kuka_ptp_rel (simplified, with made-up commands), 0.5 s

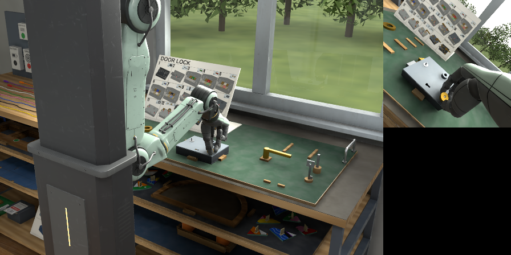R joints 8 -11 125 10 -78 -14, 487 -5 65, 1 0 -100, 99 13 1, 10, tips 14 38 147, 33 69 151, 7 64 148, -13 52 67. Torso joints 731. Base. Camera -799 -759 735, 78 51 -37, 55 -83 1

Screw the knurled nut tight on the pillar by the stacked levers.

PTP_REL {A1 -5.33, A2 -1.08, A3 0.94, A4 -10.48, A5 1.22, A6 15.96}
GRIP(0.5)
SET_thumb({thumb_x 2.8, thumb_y -0.1, thumb_z -0.1})
SET_index({index_x -1.2, index_y -2.6, index_z -1.3})
SET_middle({middle_x 0.3, middle_y 1.5, middle_z 1.3})
